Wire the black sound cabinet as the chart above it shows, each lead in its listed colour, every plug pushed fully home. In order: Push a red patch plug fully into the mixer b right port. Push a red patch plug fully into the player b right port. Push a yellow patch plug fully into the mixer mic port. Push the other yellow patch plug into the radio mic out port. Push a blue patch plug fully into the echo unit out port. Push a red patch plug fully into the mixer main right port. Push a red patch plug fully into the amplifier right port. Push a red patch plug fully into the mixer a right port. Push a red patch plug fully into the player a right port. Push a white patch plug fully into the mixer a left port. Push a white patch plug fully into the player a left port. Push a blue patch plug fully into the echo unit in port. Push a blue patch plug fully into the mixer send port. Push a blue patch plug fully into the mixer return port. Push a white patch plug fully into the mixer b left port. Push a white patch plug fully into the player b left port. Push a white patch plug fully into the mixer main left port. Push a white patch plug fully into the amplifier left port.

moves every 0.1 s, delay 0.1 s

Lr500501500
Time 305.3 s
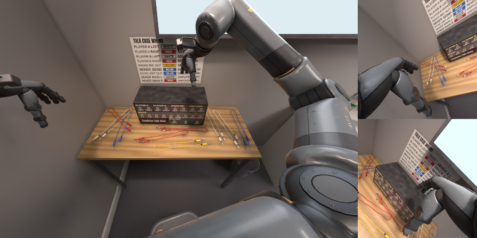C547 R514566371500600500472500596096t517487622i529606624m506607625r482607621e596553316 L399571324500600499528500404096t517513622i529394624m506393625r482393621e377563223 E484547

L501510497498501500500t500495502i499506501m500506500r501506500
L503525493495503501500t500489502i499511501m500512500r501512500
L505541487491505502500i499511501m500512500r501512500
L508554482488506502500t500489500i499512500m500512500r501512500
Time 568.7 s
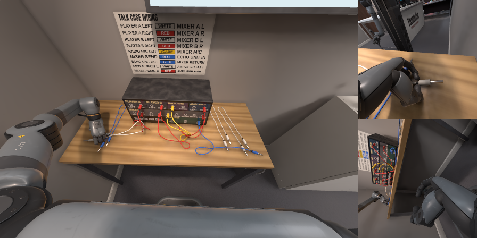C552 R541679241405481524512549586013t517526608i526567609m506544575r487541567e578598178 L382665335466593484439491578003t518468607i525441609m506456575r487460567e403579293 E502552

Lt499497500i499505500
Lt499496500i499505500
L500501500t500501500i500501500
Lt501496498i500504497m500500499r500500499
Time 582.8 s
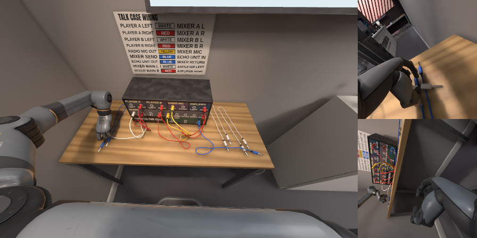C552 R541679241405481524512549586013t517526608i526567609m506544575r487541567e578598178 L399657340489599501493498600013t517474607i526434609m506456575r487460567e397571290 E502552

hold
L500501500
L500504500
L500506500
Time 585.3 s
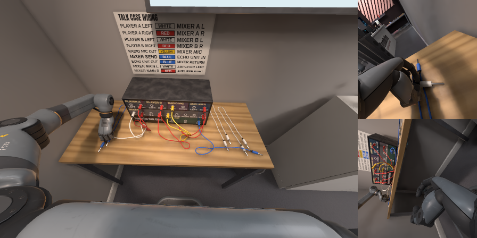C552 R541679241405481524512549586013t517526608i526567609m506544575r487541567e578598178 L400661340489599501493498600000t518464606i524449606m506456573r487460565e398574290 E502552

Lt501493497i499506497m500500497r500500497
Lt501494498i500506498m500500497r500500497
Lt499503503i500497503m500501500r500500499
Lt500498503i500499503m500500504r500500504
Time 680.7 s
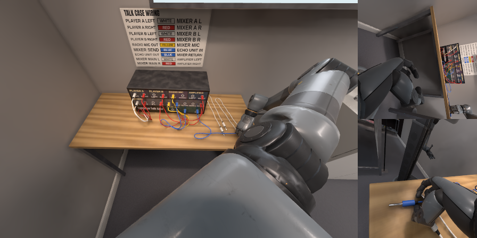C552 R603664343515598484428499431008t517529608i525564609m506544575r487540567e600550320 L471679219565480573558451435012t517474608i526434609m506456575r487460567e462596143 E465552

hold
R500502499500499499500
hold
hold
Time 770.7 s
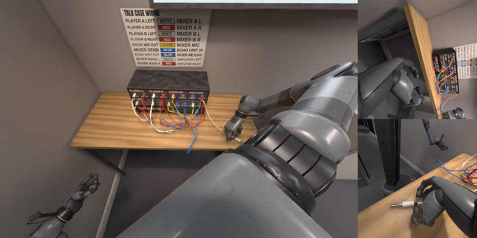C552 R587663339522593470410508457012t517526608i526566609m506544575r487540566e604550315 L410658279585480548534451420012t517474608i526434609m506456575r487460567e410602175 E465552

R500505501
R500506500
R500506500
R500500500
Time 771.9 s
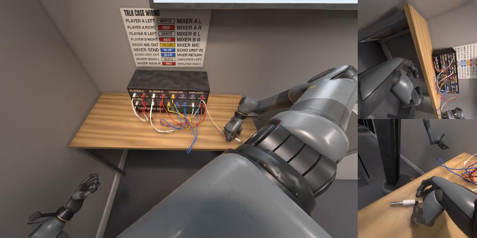C552 R587665339522593470410508457011t517527608i526565609m506544575r487540566e604552315 L410658280585480548534451420012t517474608i526434609m506456575r487460567e410602175 E465552

R500501500i500495500
Rt500502500i500495500
Ri500495500
Rt500502500i500495500
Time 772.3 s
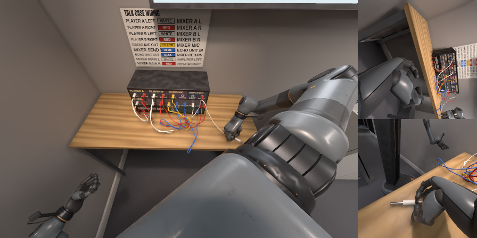C552 R587665339522593470410508457003t518531607i525558609m506544575r487540566e604552315 L410658280585480548534451420012t517474608i526434609m506456575r487460567e410602176 E465552

Rt499503500i499495500
Rt499504500i499495500
Ri500499500
Rt500501501i500501500
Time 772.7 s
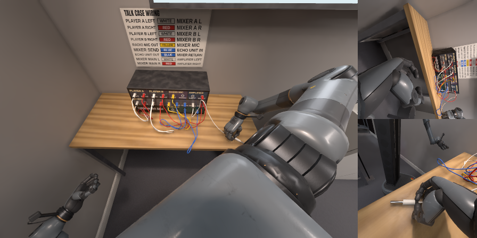C552 R587665339522593470410508457000t517534607i524553609m506544575r487540566e604552315 L411658280585480548534451420012t517474608i526434609m506456575r487460567e410602176 E465552

Rt501503499i500495497m500500499
Rt501507497i499491495m500500497r500500497
Rt501511495i499488493
Ri499489493m500500497r500500497
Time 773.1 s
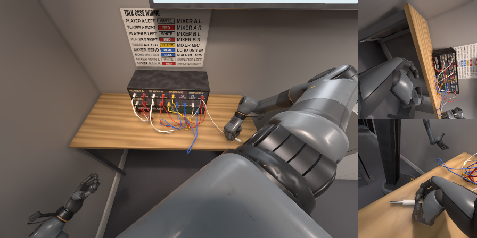C552 R587665339522593470410508457000t518534607i524552609m506544574r487540566e604552315 L410658280585480548534451420012t517474608i526434609m506456575r487460567e410602176 E465552

Rm500500497r500500497
Rt502511496m500500497r500500497
Rm500500497
Rm500500497r500500497
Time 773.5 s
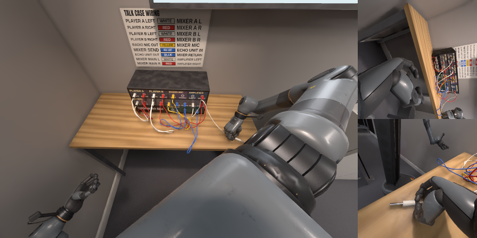C552 R587665339522593470410508457000t517535606i524550608m506544570r487540562e604552315 L411658280585480548534451420012t517474608i526434609m506456575r487460567e410602176 E465552

R500494500
R500481500i499489493m500500497r500501497
R497469500500495500500t502508497i499492495m500500497
R492463501500486500500t502504498i500495497m500500497
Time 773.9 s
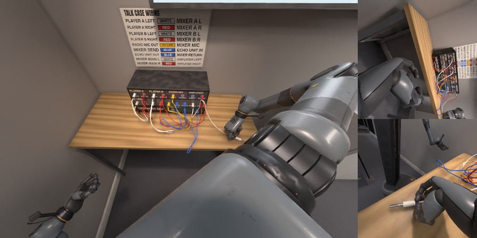C552 R587661339522593470410508457000t516536607i524550608m506544567r487541559e604549314 L410658279586480548534451420012t517474608i526434609m506456575r487460567e410602175 E465552

R486461503500479500500t502503499i500496498m500501499r500501499
R482462504499476500500m500500501r500501501
R479462506499475499500m500500503r500500502
R478463506499475499500r500499503
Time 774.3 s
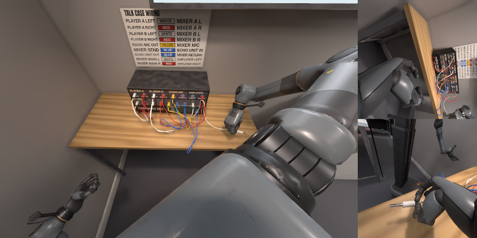C552 R581643341530593479428508431000t516535608i524551609m506544565r487542558e601536314 L411658279585480548534451420012t517474608i526434609m506456575r487460567e410602175 E465552

R477463506499475500500m500500503r500499503
R476464506500474500500
R475464506500474500500m500500502r500500502
R474465506499475500500
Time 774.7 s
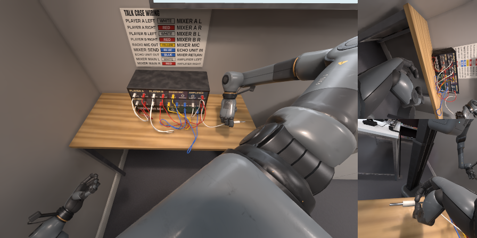C552 R571628344536593492460508409000t516535608i524551609m506544568r487541561e600533315 L410658280585480548534451420012t517474608i526434609m506456575r487460567e410602175 E465552

R473468506500476500500
R473470506503476500500
R472473506506477502500
R471477505509478505500
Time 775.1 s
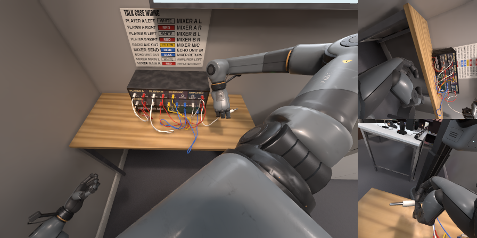C552 R559614347535593509495511401000t516535608i524550609m506544569r487541562e598535317 L410658279585480548534451420012t517474608i526434609m506456575r487460567e410602175 E465552

R470480504511479507500m500500501
R470484504512479509500
R469489504511480510500
R467493504510480510500
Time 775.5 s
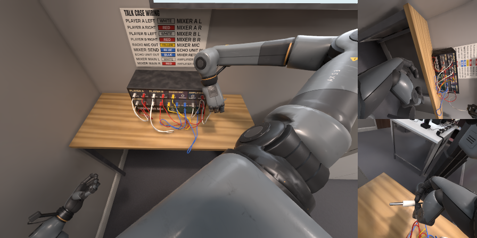C552 R547607350521593530521526406000t516535608i524550609m506544570r487541562e598533317 L411658280585480548534451420012t517474608i526434609m506456575r487460567e410602176 E465552

R466497505509479511500
R466501505508479512500
R468506505507479513500
R473513506506479514500
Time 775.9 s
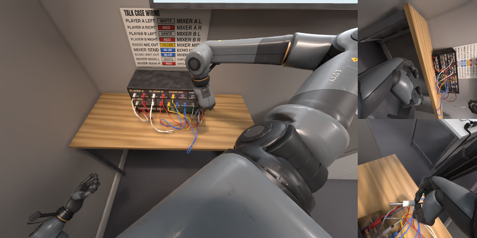C552 R532605352494589545543543420000t516535608i524550609m506544570r487541562e597534318 L411658279585480548534451420012t517474608i526434609m506456575r487460567e410602175 E465552

R481522507505479514500
R492529509504480514500
R500531509503481514500
R503528508502483512500
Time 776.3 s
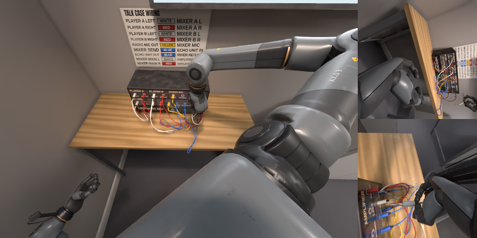C552 R522613356463581545554558439000t516535608i524550609m506544570r487541562e598532317 L411658279585480548534451420012t517474608i526434609m506456575r487460567e410602175 E465552

R503524507501487509500
R502523507501493506500t502506498i500495497m500500499
R502518506501497503500
R501509502t502507497i500494496m500500498r500500499
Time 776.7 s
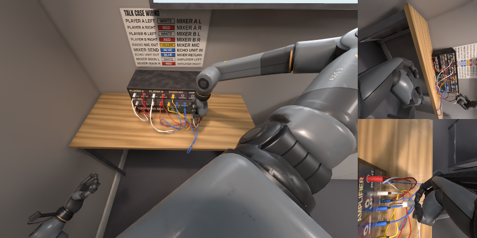C552 R522625359443573537556568452000t516535608i524550609m506544570r487541562e599532315 L410658280585480548534451420012t517474608i526434609m506456575r487460567e410602175 E465552

Rt502508497i500493496
Rm500500497r500500497
Rt502506497i500494496m500500497
R501500503499500500500m500500497r500501497
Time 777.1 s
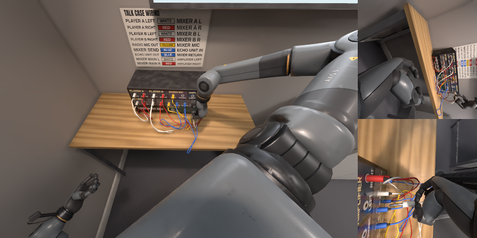C552 R522626359443573537556568452000t516535608i524550609m506544568r487541561e599532315 L410658280586480548534451420012t517474608i526434609m506456575r487460567e410602176 E465552

R501499507498500500500m500500497
R501498511498500500500m500501498r500501498
R502498514498500500500
R502498514498501500500
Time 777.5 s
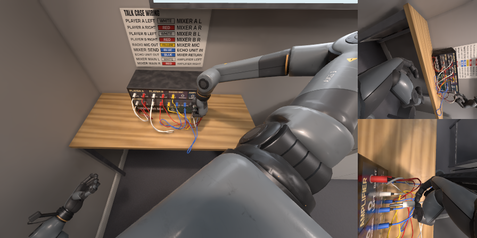C552 R522626362443574536556567451000t516535608i524550609m506544564r487542558e599533316 L410658279585480548534451420012t517474608i526434609m506456575r487460567e410602175 E465552

R502498513498501500500
R501498512
R501499511
R500499509
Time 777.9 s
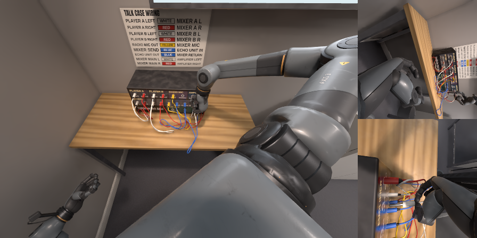C552 R523625367443575534556565448000t516535608i524550609m506545564r487542557e599537318 L410658279585480548534451420012t517474608i526434609m506456575r487460567e410602175 E465552

R500500508
R501499506
R501499505
R501499503501501500500
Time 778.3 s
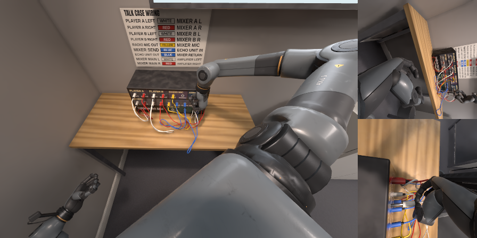C552 R523625371443575534555565449000t516535608i524550609m506545564r487542557e598539319 L410658279585480548534451420012t517474608i526434609m506456575r487460567e410602175 E465552

hold
hold
hold
R500500496
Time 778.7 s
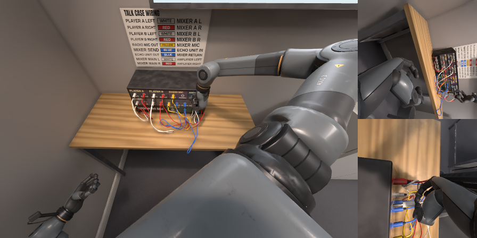C552 R523625372443575535555566449000t516535608i524550609m506545564r487542557e598539319 L410658279585480548534451420012t517474608i526434609m506456575r487460567e410602175 E465552

R500500491
R500499489
R500499491
R499500493
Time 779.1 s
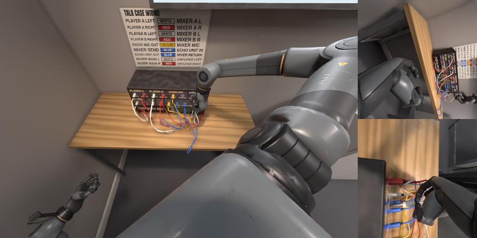C552 R523625369443575535555566449000t516535608i524550609m506545564r487542557e599537318 L410658279586480548534451420012t517474608i526434609m506456575r487460567e410602175 E465552

R500500496
R500500498
hold
hold
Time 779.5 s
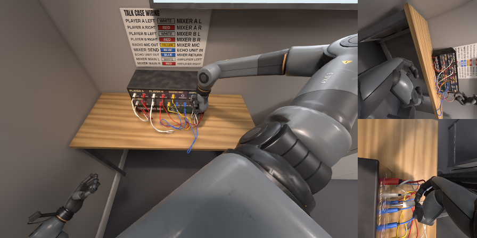C552 R523625367443575535555566449000t516535608i524550609m506545564r487542557e599535317 L410658279585480548534451420012t517474608i526434609m506456575r487460567e410602175 E465552

hold
R499500503498500500500
R499500505497501500500
R499500504
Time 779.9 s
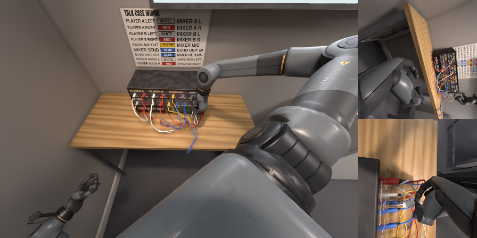C552 R523625368444575534555565447000t516535608i524550609m506545564r487542557e599537318 L410658280585480548534451420012t517474608i526434609m506456575r487460567e410602176 E465552

hold
hold
hold
R499499502
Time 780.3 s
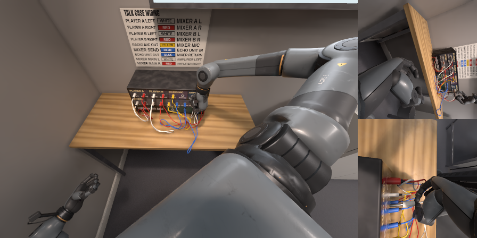C552 R523625368444576534555564447000t516535608i524550609m506545564r487542557e599538318 L410658280585480548534451420012t517474608i526434609m506456575r487460567e410602176 E465552

R499499505
R500500505
R501500504
R501500504
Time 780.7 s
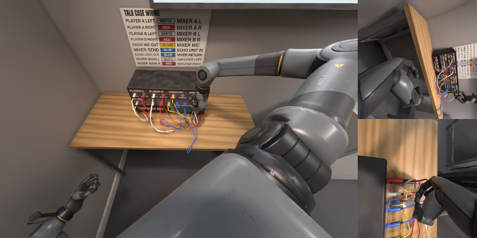C552 R523625370444576534555564447000t516535608i524550609m506545564r487542557e598539319 L410658279585480548534451420012t517474608i526434609m506456575r487460567e410602175 E465552

R500500503
R500499503500501500500
R501498503501501500500
R501498502501501500500
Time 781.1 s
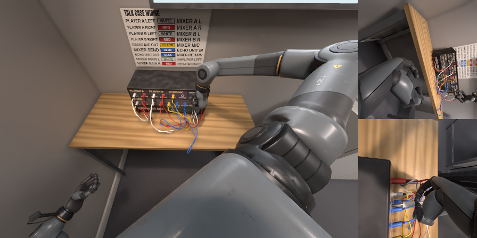C552 R523625371444576534554565446000t516535608i524550609m506545564r487542557e598540319 L410658279585480548534451420012t517474608i526434609m506456575r487460567e410602175 E465552

hold
hold
hold
R500500502
R501500506
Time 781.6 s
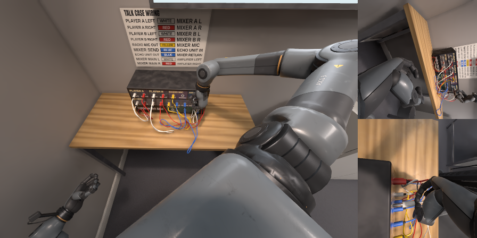C552 R523624372444575535554565446000t516535608i524550609m506545564r487542557e598539319 L410658279585480548534451420012t517474608i526434609m506456575r487460567e410602175 E465552

R501500510
R500500512t502507497
R500500512t502508496i499492495
R500500510t502509496i499491495
